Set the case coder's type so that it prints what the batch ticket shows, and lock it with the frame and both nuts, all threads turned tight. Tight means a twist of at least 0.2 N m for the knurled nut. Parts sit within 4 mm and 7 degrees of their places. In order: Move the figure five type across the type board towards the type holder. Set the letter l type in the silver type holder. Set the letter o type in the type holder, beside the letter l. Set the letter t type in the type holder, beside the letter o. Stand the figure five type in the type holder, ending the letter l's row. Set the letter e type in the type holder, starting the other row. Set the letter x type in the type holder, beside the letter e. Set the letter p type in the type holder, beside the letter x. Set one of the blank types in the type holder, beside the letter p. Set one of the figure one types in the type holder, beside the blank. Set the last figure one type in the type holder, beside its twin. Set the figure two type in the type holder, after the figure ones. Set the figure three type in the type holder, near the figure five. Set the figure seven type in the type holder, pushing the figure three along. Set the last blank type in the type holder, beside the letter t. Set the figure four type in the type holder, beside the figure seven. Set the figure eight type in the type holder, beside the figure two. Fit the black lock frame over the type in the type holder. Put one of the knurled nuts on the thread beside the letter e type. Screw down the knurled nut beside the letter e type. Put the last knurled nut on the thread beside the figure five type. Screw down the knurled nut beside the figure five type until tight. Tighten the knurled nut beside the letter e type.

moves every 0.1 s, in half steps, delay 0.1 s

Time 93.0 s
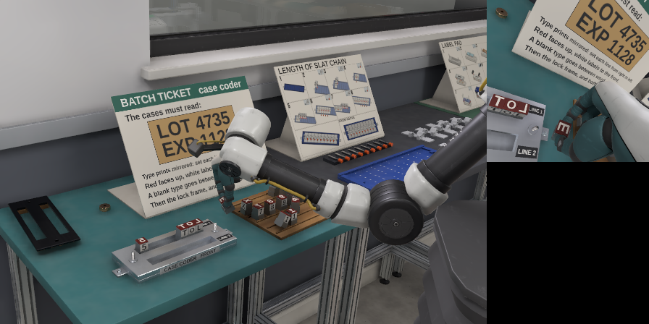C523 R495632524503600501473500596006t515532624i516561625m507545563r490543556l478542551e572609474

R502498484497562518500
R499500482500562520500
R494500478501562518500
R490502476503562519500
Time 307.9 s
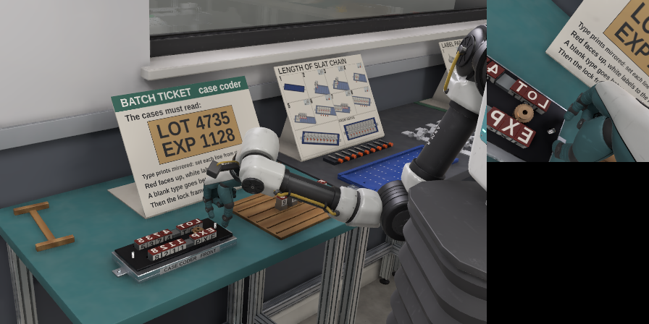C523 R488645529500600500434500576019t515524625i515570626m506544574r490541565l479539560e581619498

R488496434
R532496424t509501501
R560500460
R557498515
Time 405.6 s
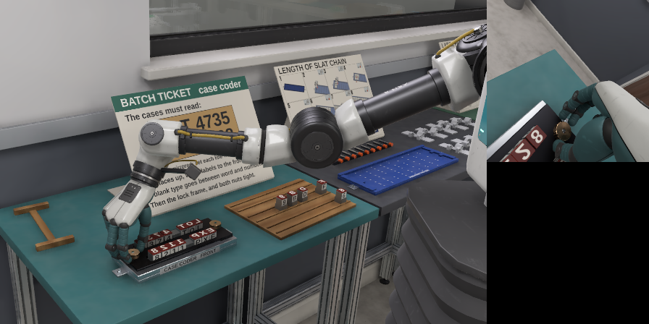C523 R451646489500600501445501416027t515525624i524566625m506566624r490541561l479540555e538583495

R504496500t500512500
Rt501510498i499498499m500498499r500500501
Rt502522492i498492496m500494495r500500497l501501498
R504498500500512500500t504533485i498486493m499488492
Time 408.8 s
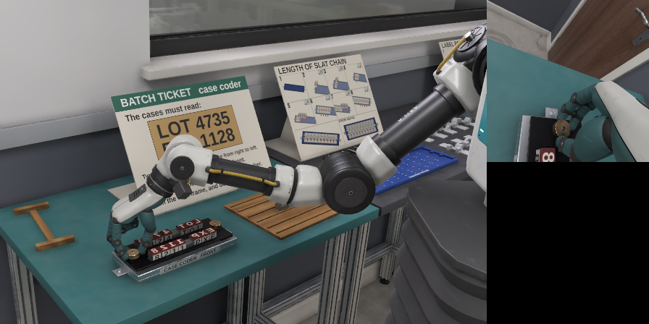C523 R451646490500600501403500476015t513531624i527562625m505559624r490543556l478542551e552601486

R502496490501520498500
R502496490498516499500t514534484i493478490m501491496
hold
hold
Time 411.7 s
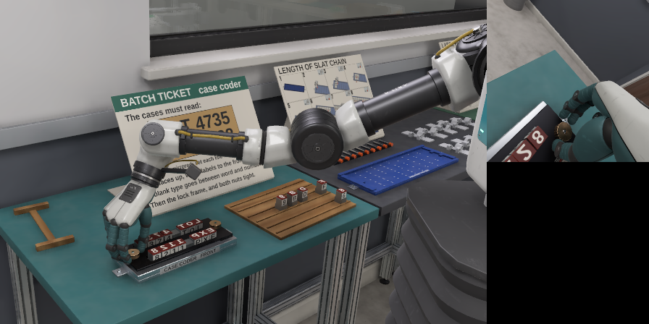C523 R451646489501600500445500416029t516525625i524569625m506569626r490540566l479539559e538583495

Rt499506500i500494500m500493500
Rt500505499i500496500m500498499
Rt501515496i499493498m500494497r500500498l500500499
Rt502525491i498490496m499490495r500500497l501500497
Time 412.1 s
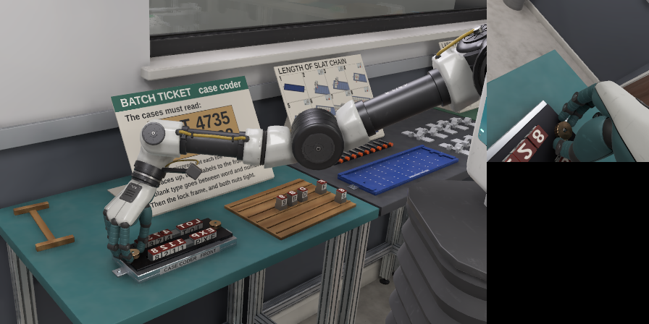C523 R451646489501600500445501416021t516528624i524564625m506565624r490540565l479539559e538583495

Rt503533486i498486495m499486494r500500497
Rt503531487r500500497l501501497
Rt502531487i498487495m500486494r500500497
R500496496501512503500r500500497l500500498
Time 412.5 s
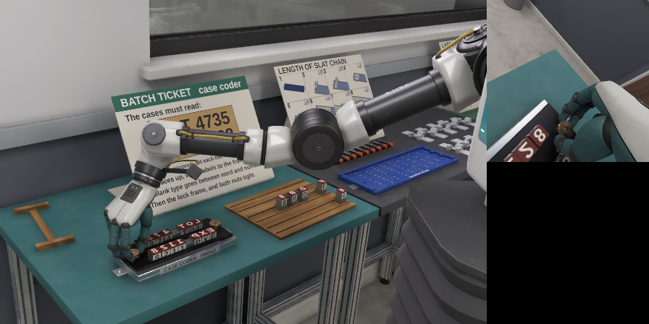C523 R451646489501600500445501416017t516531624i523562624m506564624r490540561l479540555e538583495

R500496496501526503500r500500497l500500498
R500494496499534502500i498488496l500500498
R500494496500534500500r500501497l500501498
R499496497500530500500
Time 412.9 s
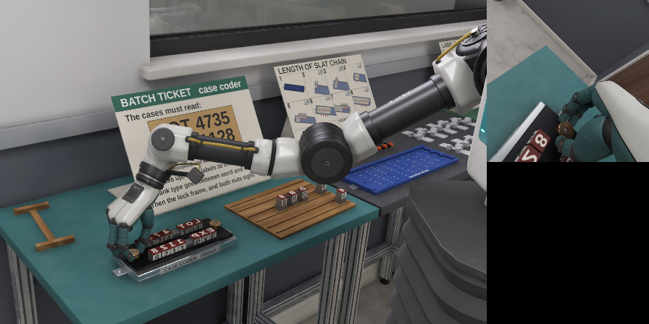C523 R452646489501600500431501428017t513531624i523561624m507564624r490540558l479540553e543592494

R499494497499524502500t506531486m499484493l500501498
R499494497499520502500
R499496497499520502500t509532486m498484493r500501499l500501499
R499494497502520501500
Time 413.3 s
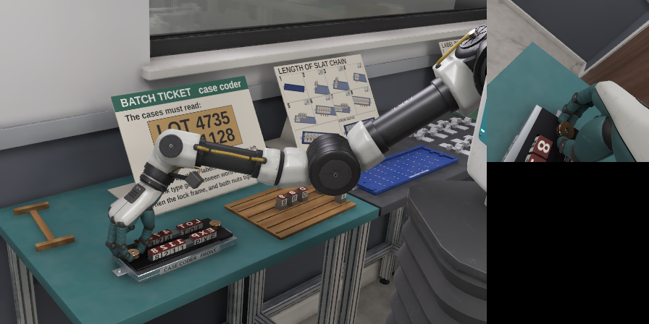C523 R451646489500600500421500439017t511531623i523561624m507564624r490541557l478541551e547596492

R499494497502520501500
R499494497500520500500t510531487r499502499
R499494497499520502500
R499494497499520502500
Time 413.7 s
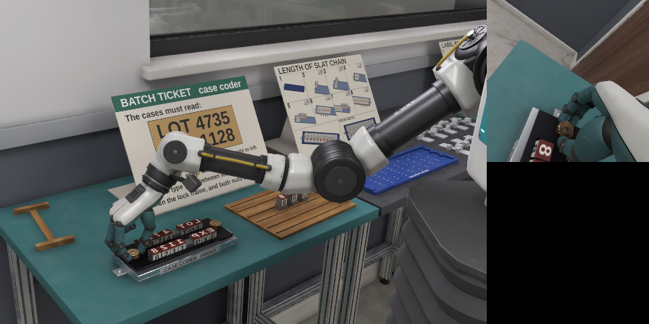C523 R451646489501600500414501449017t511531623i524561624m506564624r490543556l478542551e549598491

R500494496500520500500
R499494497500516500500t512532486
R499494497502512501500
R499494497501508503500
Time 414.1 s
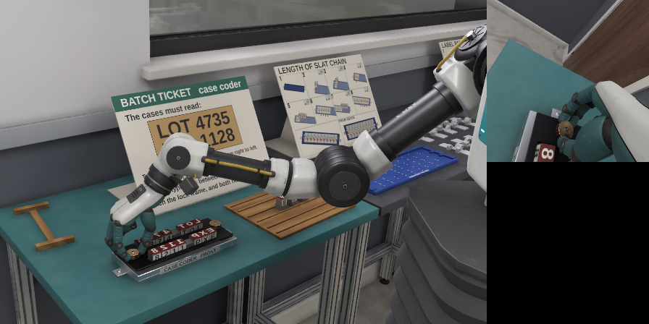C523 R451646489501600500409501458017t511531623i524561624m506564624r490543556l478542551e550599489

R500494496502508501500
R500494496500508500500
R500494496500508500500
R499494497499508502500t513532486i497488495
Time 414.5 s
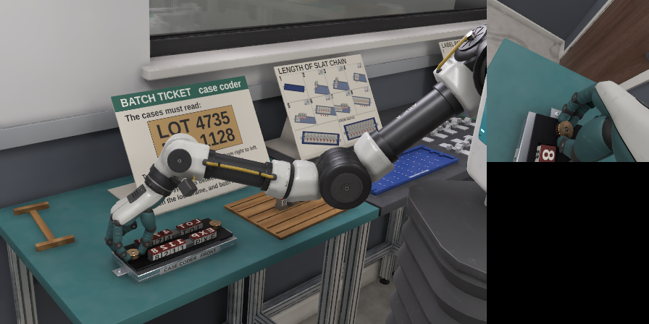C523 R451646489501600500407501462017t511531623i524561624m506564624r490543556l478542551e551600488

R499494497499508502500
R499494497500508500500
R500494496500508500500
R500494496500508500500
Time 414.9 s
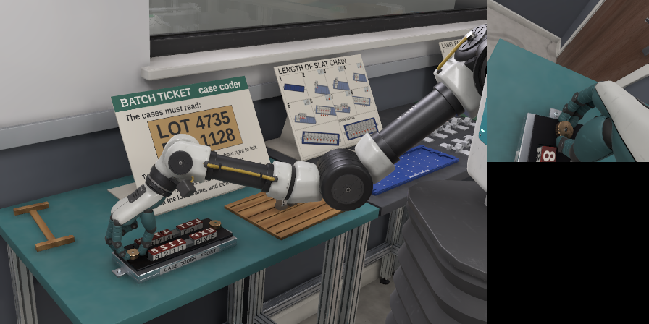C523 R451646489501600500406501466017t513531624i523562624m506563624r490543556l478542551e551600488

hold
R500494496501504503500
hold
hold
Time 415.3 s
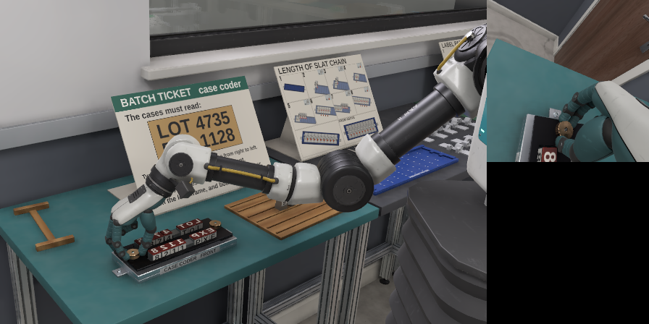C523 R451646489500600501405500468017t514531624i523562624m506563624r490543556l478542551e552601487

R500496496500498500500t509525491i499490497m500489496
R500496496500492500500t503509498i500497499m500496499
R499496497500490500500t500499500i500501500m500501500
R500496496500488500500t500497500i499503500m500503500
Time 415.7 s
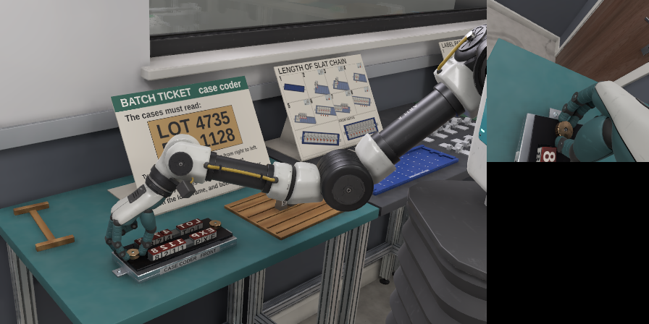C523 R451646489500600501407500464019t514529624i524562624m506563625r490543556l478542551e551600488

R502496496500488500500t500497500i499504500m500504500
R503496497500488500500
R503496499500488500500i500499500m500500499
R503496499500484500500m500499500
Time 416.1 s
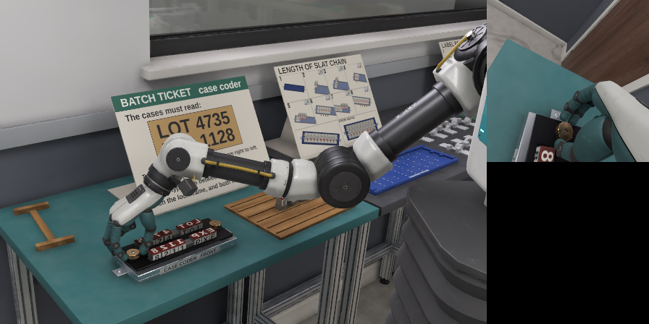C523 R451646488500600501410501457026t514526624i523566624m506567624r490543556l478542551e550599489

R503496499500464500500t500500499m500499500
R503496499500442500500
R502496501500432500500
R502496501498434499500
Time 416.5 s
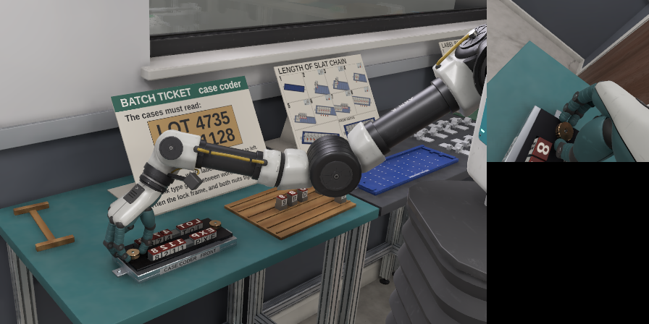C523 R451646489500600501429501430025t514526623i523564624m506566624r490543556l478542551e544592493

R503494499498452499500
R503494497500476500500
hold
R505496498
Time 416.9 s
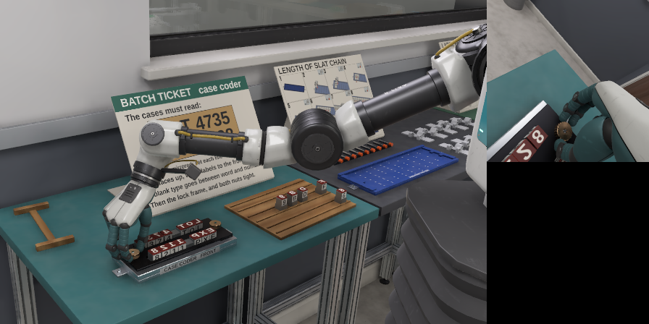C523 R451646489501600501446501416025t514526623i523564624m506566624r490543556l478542551e538583495

hold
hold
Rt501506501i501495501m501494501r500497511l501497509
Rt501509501i501493501m501491501
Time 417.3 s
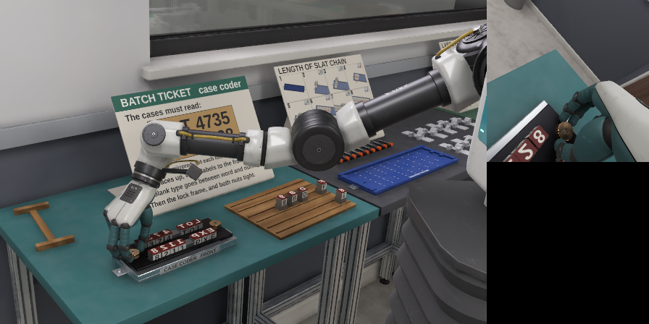C523 R451646489501600501445501416022t514527623i523563625m506565625r490542558l478540553e538584495

Rt501504501i501497501m500496501
Rt501508498i499498499m500498498r500500501l500500501
Rt502521493i498492496m499492495r500500497l500501498
Rt504532486i497486493m499486492l501500497
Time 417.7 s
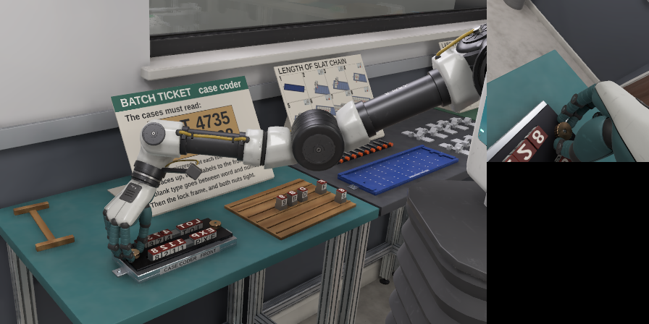C523 R451646489501600501445501416019t515529624i524561625m506563625r490540565l478539559e538584495

Rt504532486i497485494m499485493r500500497l501501497
Rt504533486i497483494m500483493r500500497
R502496496499504502500l501501498
R502496496499516502500t504532486r500500497l500500498
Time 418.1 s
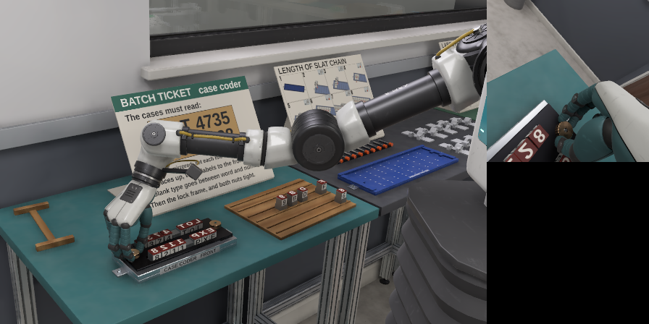C523 R451646489500600501445501417017t514530624i523561625m507562625r490540561l479540555e539584495

R503496497500526500500l500500498
R503496497500534500500r500501497l500500498
R502496496500532500500
R501496498500528500500t507533486m498483492r500501498l500501498
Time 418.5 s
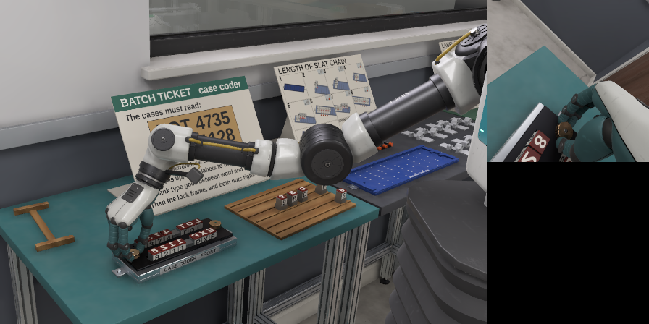C523 R451646489500600500430500429017t511530624i523559625m507563626r490541558l479540553e544592494

R501496498500522500500
R500496500502520501500t510534485i498486494m498482491r500501498
R500496500502520501500
R500496500502520501500t513534486r500501499l500501499
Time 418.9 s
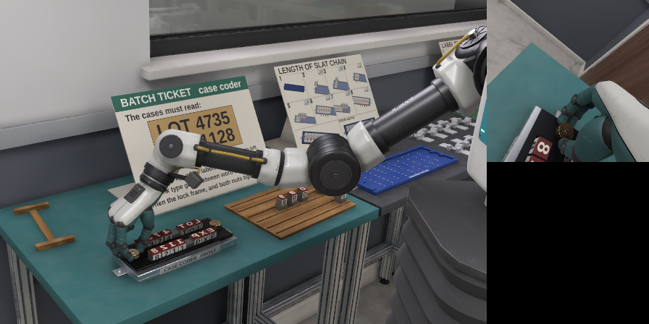C523 R451646488500600500420500440016t509530624i524558625m507563625r490542556l478541551e547596492

R500496500500518500500
R501496498500514500500
R501496498500510500500t514534485r500501500
R501496498500508500500
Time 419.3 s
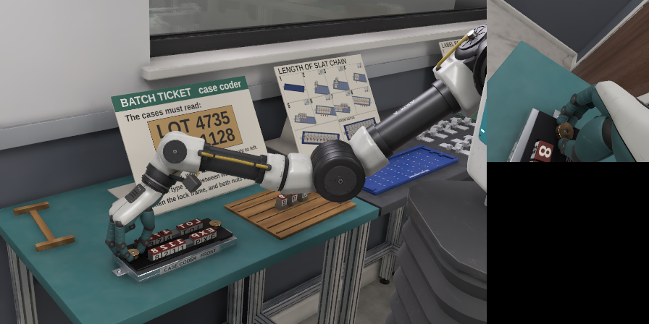C523 R451646488500600500415500447016t509530624i524558624m507563625r490542556l478542551e548598491

R500496500502508501500t515534485
R501496498502508501500
R501496498500508500500
R501496498500500500500t516534485
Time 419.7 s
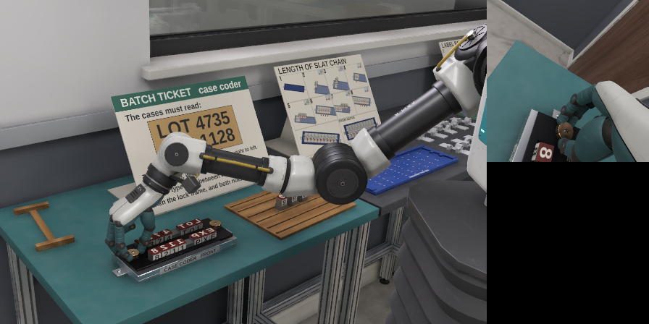C523 R451646488500600500413500451016t509530624i525558624m507563625r490543556l478542551e549598490

hold
Rt517535484
hold
hold
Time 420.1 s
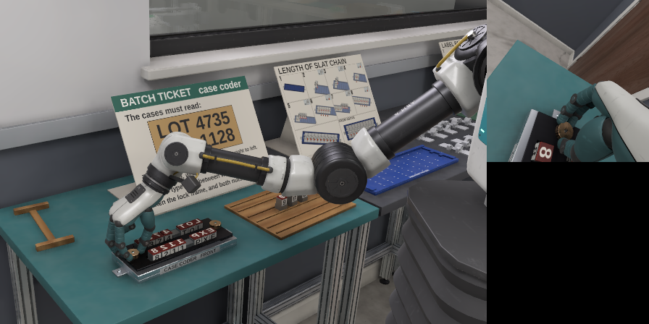C523 R451646489500600500414500449016t510530624i525558625m507563625r490543556l478542551e549598490

R501496498500496500500t514528489i497489496m499485493
R502496501502492501500t497510497i499497499m500494498
R504496506503488499500t486480507i502505502m500504501
R508498508502488501500t486477506i502508501m500507501
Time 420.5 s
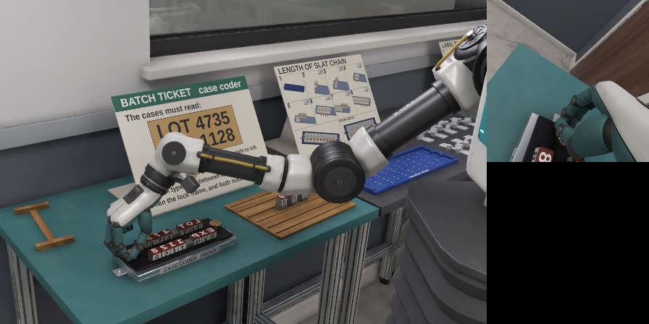C523 R450645487500600500416500445000t526548618i524556624m507560624r490543556l478542551e548597490

R506498511500488500500t486476506i501508501m500509501
R505502513503486499500t487474505i500508500r500500503l500499501
R503504514503486499500t486474505i499506501r500499504l501498505
R502506512503484499500t485478503i499504501r500498507l501498504
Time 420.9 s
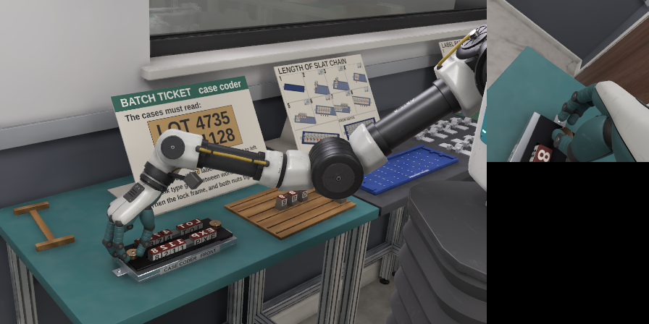C523 R451645488500600501421500439029t515523624i524566625m507568625r490543558l478541552e546595492

R501502503500468500500t495494501r500499504l501498504
R503496497500450500500t502505500r499500503l500499504
R506496496500448500500t505509500r500500502l500500504
R505496498498468499500t504510499r500500502
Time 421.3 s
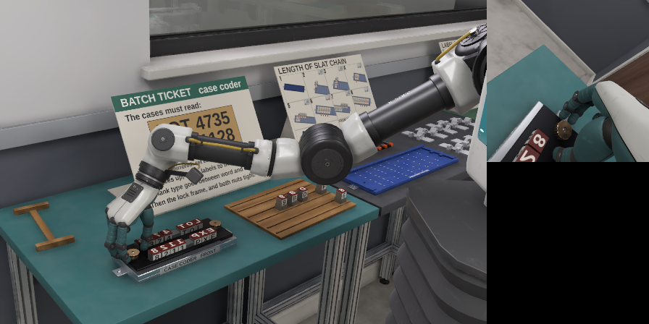C523 R451646489500600501440501420033t513520625i524568626m507569625r490542564l478539558e540587495

Rt503507499
R503496499500498500500r500499501
Rr500499501
Rt500499500
hold
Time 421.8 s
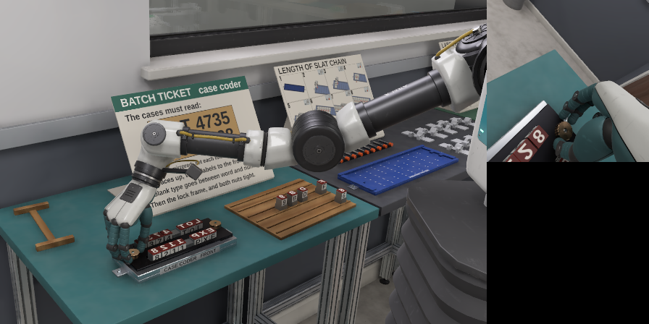C523 R451646489500600500445501417028t515526624i524568626m507569625r490541565l478539559e539584495

hold
R503496497
hold
R503496497
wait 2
Rt500509500i500494500m500490500
R503496497t500511500m500488500
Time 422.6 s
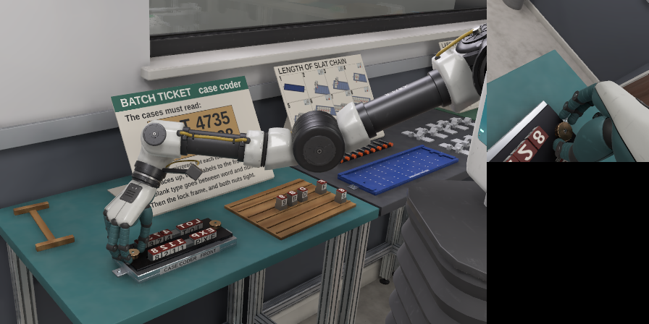C523 R451646489500600500445500417025t515527624i524567626m507566626r490540565l478539559e539584495

Rt500502499i500498499m500498499
Rt501508497i499497498m499500497r500500499l501500499
Rt501509497i499498499m499499497r500500498l501500498
Rt501513497i499493499m499493498r500500497
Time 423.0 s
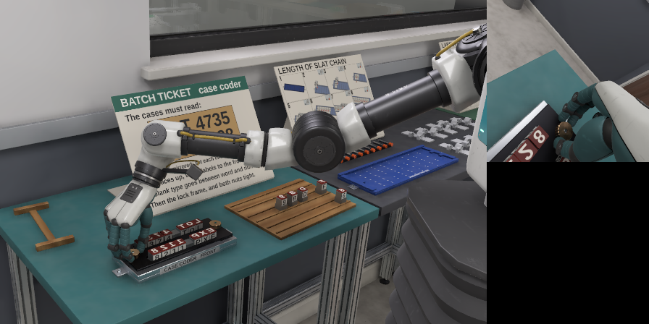C523 R451646489500600501445501417020t515529624i523563625m506565625r490541565l479539558e539585495

R502496496499504502500t501513497i500493499m500492498l500500498
R502496496499518502500t501514496i500493498m500492498r500501498l500501498
R502496496500530500500t501516496i499493498r500501498
R503496497500534500500t501517495
